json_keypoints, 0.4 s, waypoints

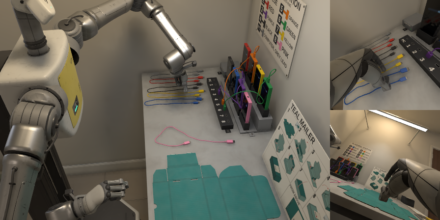R 278 -237 98, 84 31 -44, 47 -2 88, 9, tips 17 33 122, 18 68 124, 7 47 81, -11 44 71. L 567 344 68, 22 -23 -95, -3 -97 23, 7, tips 17 -34 122, 18 -68 124, 7 -46 80, -11 -44 71. Base. Camera 398 -912 1025, 4 76 -65, 100 -8 -4
{"right": {"points": [176.7, -274.3, 151.3, 270.9, -237.1, 85.3, 284.5, -237.6, 110.9], "thumb": [16.7, 32.6, 122.0], "index": [18.0, 68.4, 123.8], "middle": [7.2, 47.0, 80.6], "ring": [-10.7, 43.8, 71.5]}, "left": {"points": [540.3, 371.9, 181.4, 566.5, 331.2, 70.8, 567.5, 357.6, 64.6], "thumb": [16.9, -33.9, 122.2], "index": [18.2, -67.8, 123.9], "middle": [6.6, -46.5, 79.5], "ring": [-11.0, -43.5, 71.3]}, "base": [0.0, 0.0, 0.000]}

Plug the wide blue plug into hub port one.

{"right": {"points": [176.6, -274.2, 151.3, 270.8, -236.9, 85.4, 284.4, -237.4, 110.9], "thumb": [16.9, 32.7, 122.0], "index": [17.9, 68.3, 123.8], "middle": [7.1, 47.1, 80.7], "ring": [-10.8, 44.0, 71.2]}, "left": {"points": [500.9, 365.1, 137.0, 554.5, 342.4, 31.2, 558.5, 369.0, 30.9], "thumb": [16.8, -34.0, 122.2], "index": [18.1, -67.2, 123.8], "middle": [6.5, -46.9, 79.6], "ring": [-11.0, -43.5, 71.4]}}
